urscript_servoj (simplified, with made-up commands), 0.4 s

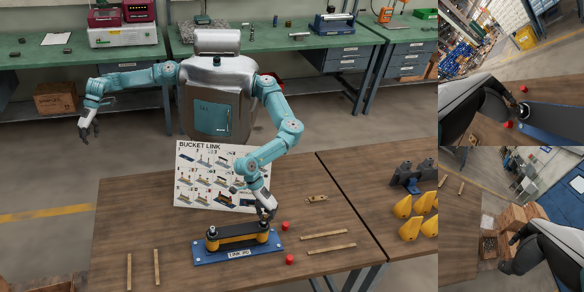R joints 63 70 -36 105 63 -83 33, 521 -424 272, 0 0 -100, 99 -14 0, 26, tips 15 19 124, 15 75 125, 6 44 74. L joints 86 36 -80 69 45 -99 103, 616 372 160, 0 0 -100, -27 -96 0, 1, tips 16 -34 124, 16 -58 124, 6 -44 68. Torso joints 307. Base. Camera 1416 432 1118, -75 -23 -62, -31 95 2
right: servoj([1.1035, 1.2275, -0.6308, 1.8270, 1.1063, -1.4400, 0.5800])
right: rq_move(187)
right: set_thumb([0.015, 0.019, 0.124])
right: set_index([0.015, 0.075, 0.125])
right: set_middle([0.006, 0.044, 0.074])
left: servoj([1.5043, 0.6352, -1.4016, 1.1995, 0.7780, -1.7306, 1.7955])
left: rq_move(252)
left: set_thumb([0.016, -0.034, 0.124])
left: set_index([0.016, -0.058, 0.124])
left: set_middle([0.006, -0.044, 0.068])
set_torso([0.307])
set_base([0.000, 0.000, 0.0000])

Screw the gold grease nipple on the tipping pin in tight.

right: servoj([1.0993, 1.2275, -0.6327, 1.8277, 1.1032, -1.4361, 0.5816])
right: rq_move(186)
left: servoj([1.4637, 0.9215, -1.3984, 1.4978, 0.8555, -1.2437, 1.1515])
left: rq_move(255)
left: set_thumb([0.016, -0.044, 0.121])
left: set_index([0.017, -0.049, 0.121])
left: set_middle([0.007, -0.044, 0.064])
set_torso([0.309])
set_base([0.000, 0.000, -0.0003])
